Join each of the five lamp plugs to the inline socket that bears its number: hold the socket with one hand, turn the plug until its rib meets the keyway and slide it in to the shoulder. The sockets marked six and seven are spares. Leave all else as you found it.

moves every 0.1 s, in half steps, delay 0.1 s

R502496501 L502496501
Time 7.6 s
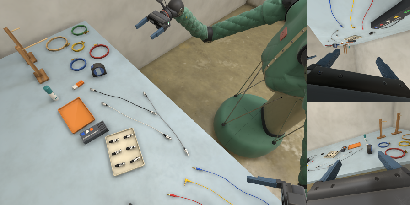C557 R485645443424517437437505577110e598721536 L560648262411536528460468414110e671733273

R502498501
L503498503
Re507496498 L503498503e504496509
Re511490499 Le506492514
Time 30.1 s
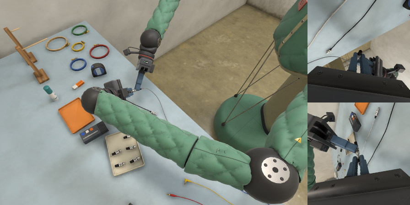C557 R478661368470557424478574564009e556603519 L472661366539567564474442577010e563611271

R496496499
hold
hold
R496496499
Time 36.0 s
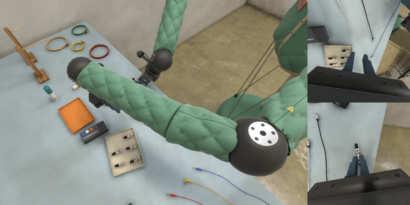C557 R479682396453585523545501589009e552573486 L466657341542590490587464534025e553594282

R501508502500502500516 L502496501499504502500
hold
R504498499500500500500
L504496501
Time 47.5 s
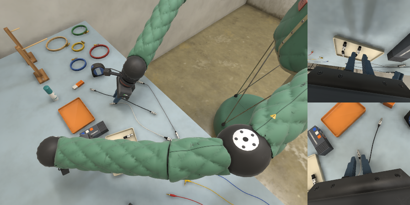C557 R450677367449586493486500599018e551587467 L455676306552582524458500591020e552606283

R489526501 L516524509
R499520504 L507520504
R503514503 L504514501
R504504501 L504508501
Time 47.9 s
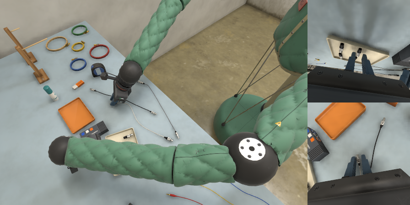C557 R447684367448585494487500599018e552592464 L459682308552582524458500591020e555609280

R504502501
L504498501
hold
R504498501500500500482 L501498502499500502480
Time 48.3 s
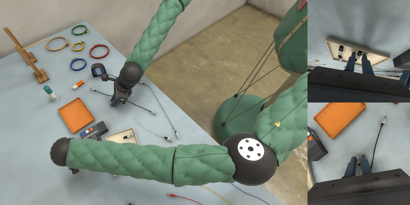C557 R447685367448585493487500599018e552593464 L459683307552582524458500591020e555609280

hold
L504496501
hold
hold
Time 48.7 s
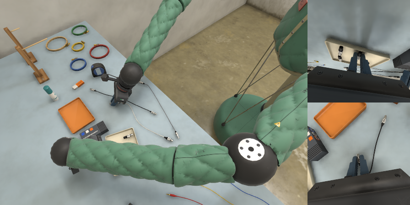C557 R447685366448585493487500599009e552593464 L459683307552582524458500591010e555609280

hold
R503478503 L503470503501500496500
R503458503499498504500 L504444509504498493500e475494530
R509440505495490509500 L506428537508494488500e471490536
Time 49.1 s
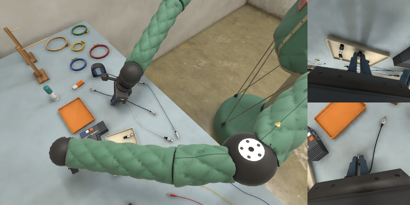C557 R447683367448585493487500599009e552593464 L459680308553581525458500591010e555609280

R520438510494484515500 L512428568512492480500
R529442514493480519500 L514444593512492478500
R541454516493478519500e499466549 L515462604512494478500
R549466518493480517500 L516480606511494482500
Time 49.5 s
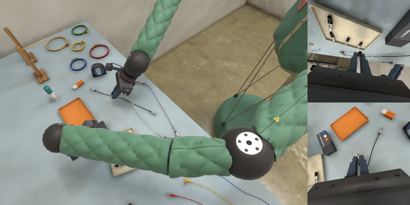C557 R451672368440578484476502597009e551582474 L461668321561572533453500588010e553606283

R559472520493480519500 L516486608511494484500e470522550
R564482524493480519500 L516490606508494486500e467522551
R568484525491478518500 L516490608508494486500e464524554
R570488525491478516500 L516492608508494486500e471530554
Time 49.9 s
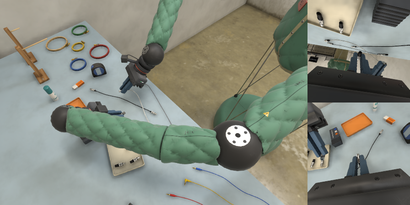C557 R462667372433569471462502592009e552574488 L464666343567562540450500586010e549609288

R566490524493480517500 L515492604510494486500e471534554
R557492520493482517500 L514494591508494486500e471528554
R544494514494486513500 L511494572507496489500
R530492510495490509500 L508492552506496493500
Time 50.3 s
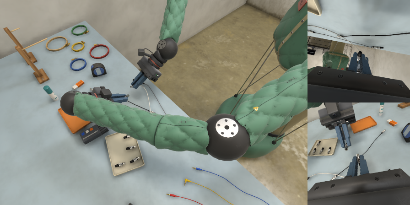C557 R475665376431559458449501586009e553577505 L466665363572553545446500584010e546612294

R521494508498492506500 L507494535504498495500
R513494506499496504500 L506494522501498496500
R510494503499498504500 L505494514
L503496505502500499500
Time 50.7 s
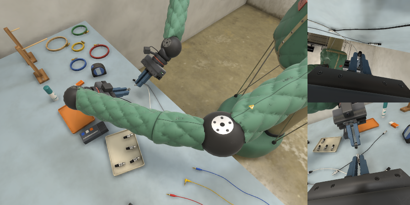C557 R478665377430556455446500584009e554580511 L467665370573550548445500584010e544614297

hold
L503498503500500500500
hold
R501496502
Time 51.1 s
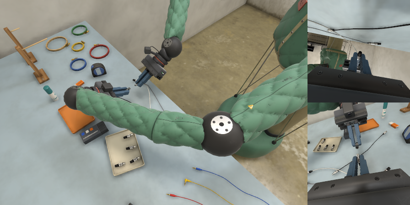C557 R479665377430555454445500584009e554581512 L467665370573549548445500584010e544615297

hold
hold
hold
R502498501
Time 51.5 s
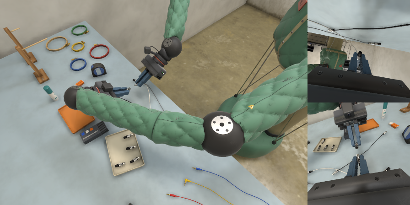C557 R478664378430555454445500584009e554581512 L467665370573549548445500584010e544615297

hold
hold
hold
R491480495
R476464489e496478468
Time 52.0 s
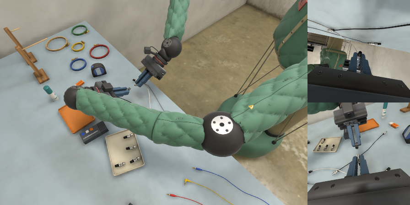C557 R478665377430555454445500584009e554581512 L467665370573549548445500584010e544615297

R468454487e497466460
R470456488
R476464489 L502494501
R483472493
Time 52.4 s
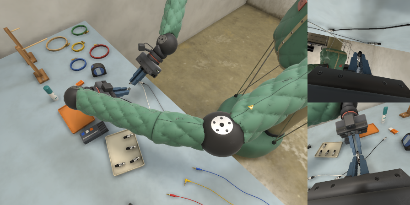C557 R472657375430555454445500584009e554574508 L467665370573549548445500584010e544615297

R490484497
R496490501
R500494500
hold
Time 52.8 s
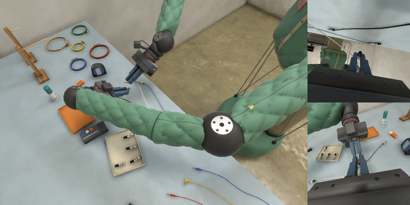C557 R469654374430555454445500584009e554572506 L467665370573549548445500584010e544615297

R504496501
hold
hold
hold
hold
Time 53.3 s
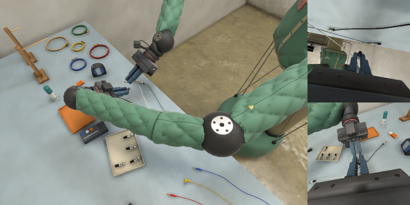C557 R469654374430555454445500584009e554572506 L467665370573549548445500584010e544615297

hold
R503500503507496504500 L504496501492496498500
R503502503516494509500e499476460 L504496499485494494500
R505504504525492513500 L502494499477490492500
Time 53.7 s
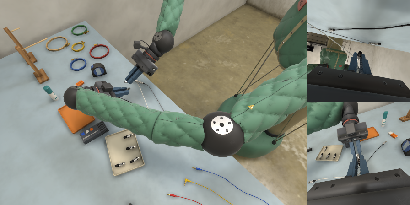C557 R469654374430555455445498583009e554571505 L467665370573549548444502583010e544614297

R505506505533490515500 L502492499472488490500
R504508507535490516500 L502490499470488490500
R504506507534490518500 L502492499470488490500e481486530
R504506507534490518500 L502492499470488490500
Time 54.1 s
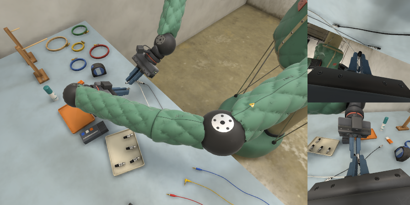C557 R470656374427557461440476577009e555562497 L467664369573553544439520577010e544612297

R505506505534490518500e500490448 L502492499469488491500
R505508505535490516500e497506458 L502492499467486491500
R505508505533490517500e497508460 L502492499470486490500
R503506505534490518500e494518469 L500490500470486490500
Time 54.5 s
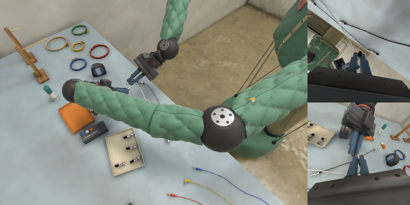C557 R470658375423556470440451563009e556557489 L467664369573557538435540564010e543607298

R505506504534490518500e493524473 L502490499470488490500
R505506505534490518500e491534481 L502490499468488489500
R505504505533490517500e492526475 L502492501470488490500
R505506504529492514500 L501490502474490491500
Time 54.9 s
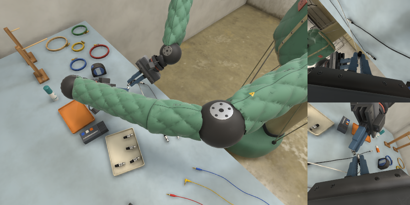C557 R470660376418553477443431544009e556558485 L467662368574559533433558547010e542604300

R506502502523494513500e494522478 L504492501479492492500
R506502502516494509500e491534493 L504494499485494496500
R503500505511496505500e491534502 L502494501490496497500
R501498502507498504500 L501496502494498498500
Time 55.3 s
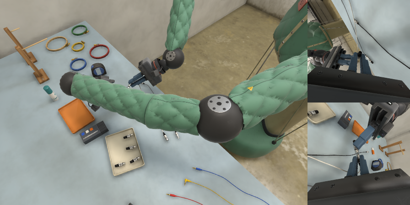C557 R471661376415549482448419527009e555560483 L467662368575560528434568533010e540601302

L504494501496498499500
L504496499
hold
hold
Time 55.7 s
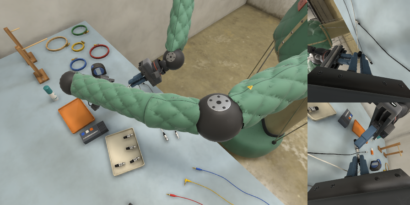C557 R471662376414548483449418524009e555561483 L467661368575560527434569530010e540601302

hold
hold
R502496501499500498500
R501496496
R501496496499500498500
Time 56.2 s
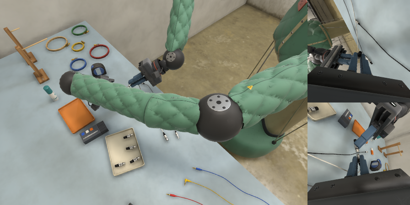C557 R471662376415549483448418525009e555560483 L467661368575560527434569530010e540601302

R501496496
R501496498
R501496496 L503496503
R499496496
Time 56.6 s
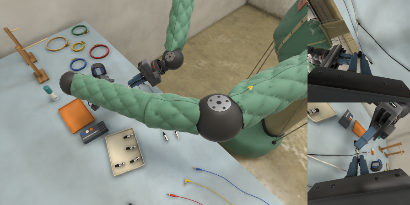C557 R470661375415550482447419525009e555561483 L467661368575560527434569530010e540601302

R500496494
R500496494
R500496494
hold
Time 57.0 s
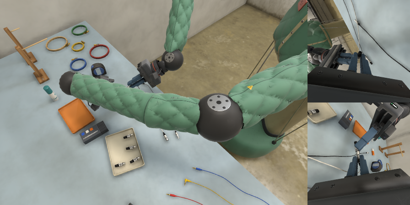C557 R470662374415550483447419525009e555561481 L467661368575560527434569530010e540601302

hold
hold
R500496494498498499500
R498496491499498498500
R498496491495498495500
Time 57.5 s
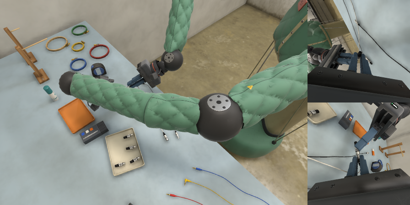C557 R469662374416551483447419525009e555561481 L466661367575560527434569529010e540601302

R500494492494498490500
R500496494493498488500
R500496494492498490500
R498496491497498497500
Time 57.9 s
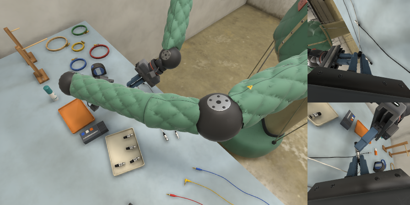C557 R469661373419556481441424528009e555561482 L466661367575560527434569529010e540601303

R497496489501498504500
R496496484500498506500
R496496484
hold
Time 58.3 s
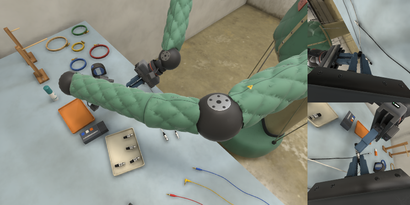C557 R469662372419555482442423527009e555561481 L466661367575560526434569529010e540601303

hold
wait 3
R503496497
R505496504e497512495
R506496508
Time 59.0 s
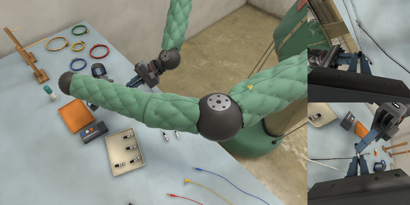C557 R469661372419555482442423527009e555561481 L466661367575560526434569530010e540601303

R508496510
R506496510
hold
hold
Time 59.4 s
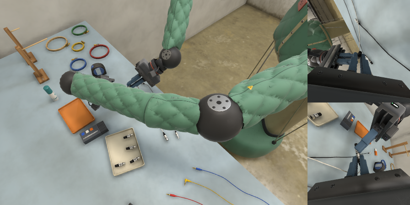C557 R469661374419555480442423527009e555561483 L467661368575560527434569530010e540601302

hold
R505496504
hold
R504496501
hold
R502496499 L501496498500500500515
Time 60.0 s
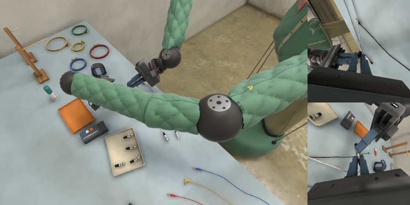C557 R469661374419555480442423527009e555561483 L467661368575560528434569530010e540601302

hold
hold
hold
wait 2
L485482494e478494544
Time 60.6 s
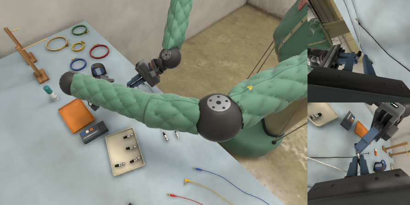C557 R469661373419555480442423527009e555561483 L467661368576559528434569530025e540601302

L468470487499504504500e468472562
Re496516491 L466464487503514511500e469460566
L478474488505526518500e477474552
L484476483506532522500
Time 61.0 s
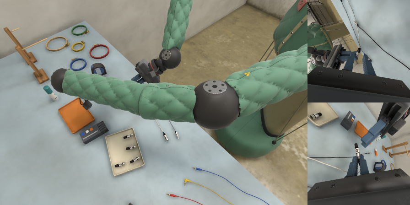C557 R469662373419555480442423527009e555561483 L461657366574562524434566535025e538594308

L489482478506532522500
L495484474508532525500
L497488472508532525500
L502488471508532523500
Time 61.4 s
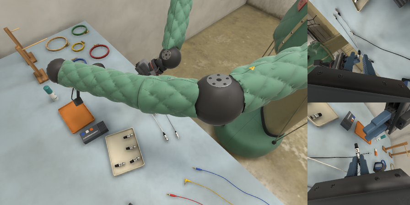C557 R469661373419555480442423527009e555561483 L458654361567573511434552554025e538589307

R501496502500502500500 L505490468506532522500
R494502500495506496500 L508492465506532522500e509488484
R487506496489512493500 L510492465506532522500
R474510495485520487500 L511494461508532523500
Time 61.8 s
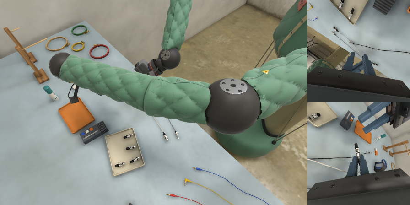C557 R468662373419556481441425531009e555562482 L459653354556583501441539571025e542585300

R469514493481524485500 L511496460508532523500
R463514492480526484500 L513496460506530522500
R461514491478528483500e490560468 L516496459506532522500
R461510491480526484500e492556462 L516496459508532523500
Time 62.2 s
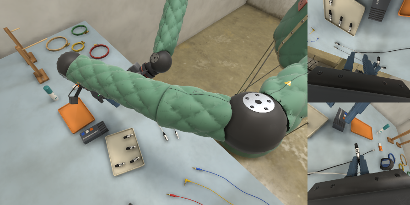C557 R461666371423562487441437550009e553569480 L461653345541591495453526584025e548582289

R461510491480526484500 L516494459508532523500
R461510491478526483500 L516496459508532523500
R461512491478528483500 L515496461508532523500
R461512491480528484500 L513496460508532523500e536506458
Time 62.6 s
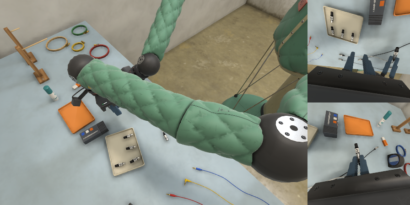C557 R452669369429570491445453569009e552578476 L463653336525597493471514595025e557581277

R463514492480526484500 L511494461506530522500
R467514493477526485500 L509494467505526520500
R469516493477526485500 L507494475506522516500
R472518494480526484500 L506494485504516509500
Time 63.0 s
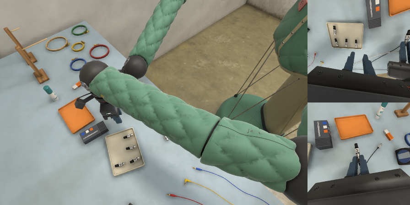C557 R444672367436576493456471585009e551588470 L465652329509599494489507599025e567582267

R474522497480526484500 L505496489502510507500
R482526497480526484500 L504496495501506504500
R488526499480526484500 L503496497501504502500
R492524500481524486500
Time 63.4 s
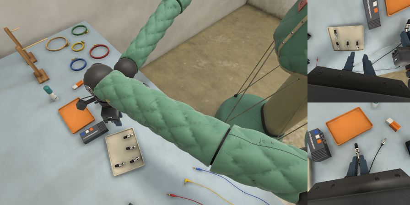C557 R439678366444583493470488595009e551598464 L465652326504600495496505600025e571583263

R498520499486518490500
R502518501491512493500
R504514501495506496500
R503508503
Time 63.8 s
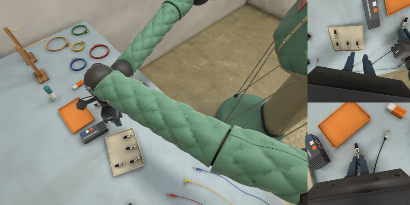C557 R438683366449586491481499598009e552604460 L465652326504600496497504600025e571583263

R503504503498502499516
hold
hold
hold
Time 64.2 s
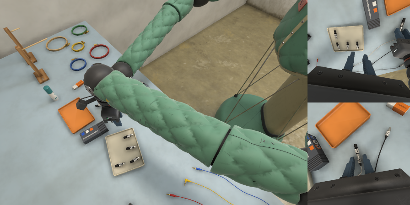C557 R438684366449586491482500598025e552605460 L465652326504600496496504600025e571583263

hold
hold
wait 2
R503472503500500500507 L504496501499500502507
R507448506500504500500
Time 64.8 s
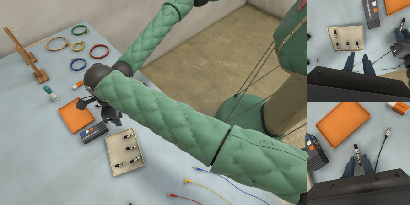C557 R438684366449586491482500598025e552605460 L465652326504600496496504600025e571583263

R519428522499510502500
R537426537499514502500
R552438558500516500500
R562456567500516500500e494456567 L498496506
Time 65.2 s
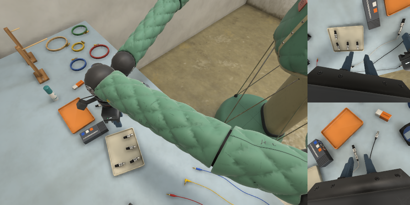C557 R442671371448585494489500599032e551596468 L465652326503600496496504600032e572583262

R567476572500516500500e499460570 L485498523501506502500
R571482574500514500500e501466571 L468502547502512507500
R572490576501514498500 L449510571505518514500
R567490574501512498500 L439510585506520516500e440508558
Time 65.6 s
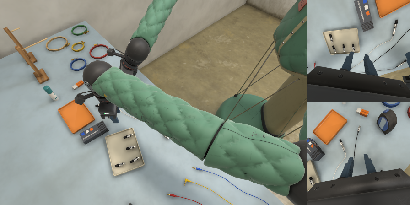C557 R456666385447585500500500600032e551584486 L461653333500600497502503600032e568583265

R561494565501512498500 L435514592505522518500e436508565
R550494553500510500500 L435516592505524518500e435514569
R539494538500508500500 L433520592505524518500e437520572
R526494526501506498500 L434522590505524518500e438524574
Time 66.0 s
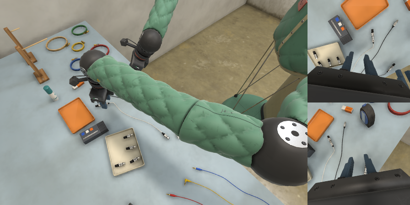C557 R467665397447585504508500600032e553578501 L447657351488599502518500598032e558584276

R517496515 L435526592505524518500e439530577
R510496509 L436526590505522518500e446532574
L436528590505522518500e445534580
L436530588505522518500e449536581
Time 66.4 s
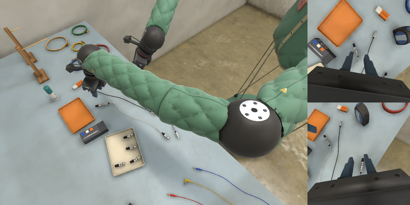C557 R470665400448585505510500600032e553576504 L433663370478597509533499594032e548587289

R503498503 L448526575506518516500
L456522562505516514500
L470514541504512509500
L481508530502508507500
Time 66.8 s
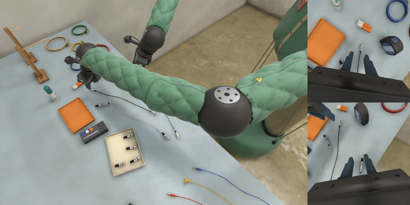C557 R470665400448585505510500600032e554576504 L423669384470594515545500589032e541592301

L489502516501504504500
R502496501 L497502512
R502496501
hold
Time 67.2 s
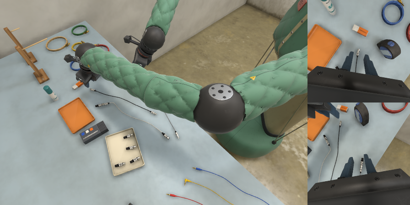C557 R470665400448585505510500600032e554576504 L420670388469594517548500588032e539594304

hold
L501512502500498500486
L499528504500496500500
L498542506500494500500e485530533
L498544506499494502500
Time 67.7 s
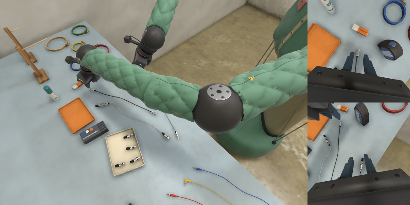C557 R470665400448585505510500600032e554576504 L420674388469594516547500588018e539596305

L501540504499496502500
L504532501
L502518501
L502512501
